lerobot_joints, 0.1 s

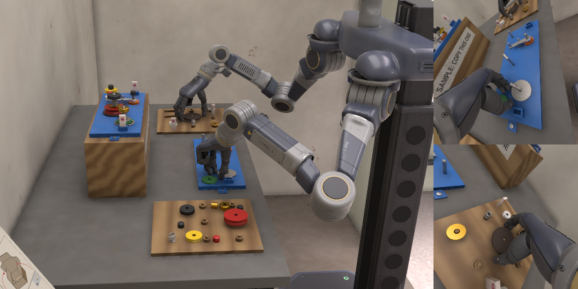R joints 66 49 -51 93 59 -87 -23, 506 -349 16, 0 0 -100, 91 42 0, 77, tips 15 1 125, 23 92 126, 6 92 126, -10 40 66, -21 39 60. L joints 51 59 -73 105 71 -76 -14, 459 113 17, 0 0 -100, -53 85 0, 22, tips 15 -28 124, 24 -65 125, 6 -65 125, -10 -40 66, -21 -39 60. Torso joints 492. Base. Camera 588 1461 693, -9 -91 -40, -100 9 2
{"right_j1.pos": 65.7, "right_j2.pos": 49.4, "right_j3.pos": -50.7, "right_j4.pos": 92.9, "right_j5.pos": 58.6, "right_j6.pos": -86.7, "right_j7.pos": -22.6, "right_grip.pos": 80, "right_thumb_x.pos": 14.9, "right_thumb_y.pos": 0.6, "right_thumb_z.pos": 124.7, "right_index_x.pos": 23.4, "right_index_y.pos": 92.4, "right_index_z.pos": 125.7, "right_middle_x.pos": 5.9, "right_middle_y.pos": 92.2, "right_middle_z.pos": 125.5, "right_ring_x.pos": -9.7, "right_ring_y.pos": 40.3, "right_ring_z.pos": 66.2, "right_little_x.pos": -21.5, "right_little_y.pos": 39.1, "right_little_z.pos": 59.7, "left_j1.pos": 51.5, "left_j2.pos": 59.2, "left_j3.pos": -73.4, "left_j4.pos": 105.5, "left_j5.pos": 71.2, "left_j6.pos": -75.7, "left_j7.pos": -13.6, "left_grip.pos": 23, "left_thumb_x.pos": 15.1, "left_thumb_y.pos": -28.0, "left_thumb_z.pos": 124.0, "left_index_x.pos": 23.7, "left_index_y.pos": -64.9, "left_index_z.pos": 125.2, "left_middle_x.pos": 6.2, "left_middle_y.pos": -65.1, "left_middle_z.pos": 124.8, "left_ring_x.pos": -9.9, "left_ring_y.pos": -40.5, "left_ring_z.pos": 65.8, "left_little_x.pos": -20.9, "left_little_y.pos": -39.5, "left_little_z.pos": 59.5, "t1.pos": 491.8, "forward.pos": 0.0, "left.pos": 0.0, "turn_left.pos": 0.0}

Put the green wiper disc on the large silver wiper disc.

{"right_j1.pos": 65.7, "right_j2.pos": 49.4, "right_j3.pos": -50.7, "right_j4.pos": 92.9, "right_j5.pos": 58.6, "right_j6.pos": -86.7, "right_j7.pos": -22.6, "right_grip.pos": 80, "right_thumb_x.pos": 15.0, "right_thumb_y.pos": 0.4, "right_thumb_z.pos": 124.7, "right_index_x.pos": 23.3, "right_index_y.pos": 92.6, "right_index_z.pos": 125.7, "right_middle_x.pos": 6.0, "right_middle_y.pos": 92.4, "right_middle_z.pos": 125.5, "right_ring_x.pos": -9.7, "right_ring_y.pos": 40.2, "right_ring_z.pos": 66.6, "right_little_x.pos": -21.2, "right_little_y.pos": 39.1, "right_little_z.pos": 59.9, "left_j1.pos": 51.7, "left_j2.pos": 59.3, "left_j3.pos": -73.1, "left_j4.pos": 104.6, "left_j5.pos": 71.6, "left_j6.pos": -75.7, "left_j7.pos": -14.7, "left_grip.pos": 23, "left_thumb_x.pos": 15.1, "left_thumb_y.pos": -27.8, "left_thumb_z.pos": 124.0, "left_index_x.pos": 23.7, "left_index_y.pos": -65.0, "left_index_z.pos": 125.2, "left_middle_x.pos": 6.2, "left_middle_y.pos": -65.5, "left_middle_z.pos": 124.9, "left_ring_x.pos": -9.9, "left_ring_y.pos": -40.4, "left_ring_z.pos": 65.8, "left_little_x.pos": -20.6, "left_little_y.pos": -39.5, "left_little_z.pos": 59.7, "t1.pos": 491.8, "forward.pos": -0.2, "left.pos": 0.2, "turn_left.pos": 0.0}
